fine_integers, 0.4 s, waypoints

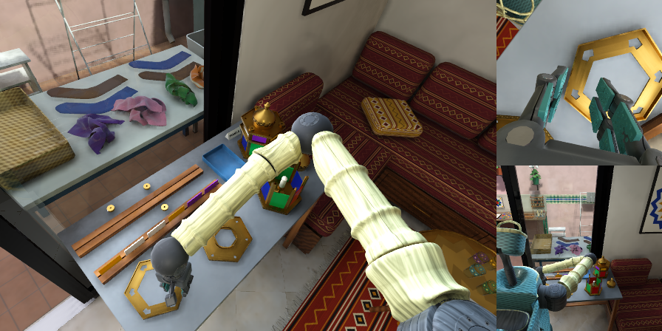R 522 8 71, 0 -1 -100, 80 60 -1, 43. Base. Camera 278 83 948, 42 -48 -77, -63 -76 13
52156,763,7067,13984,28125,-102,4296,0,0,0

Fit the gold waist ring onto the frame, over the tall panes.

51917,889,1837,13862,28188,-98,4296,1,1,-2
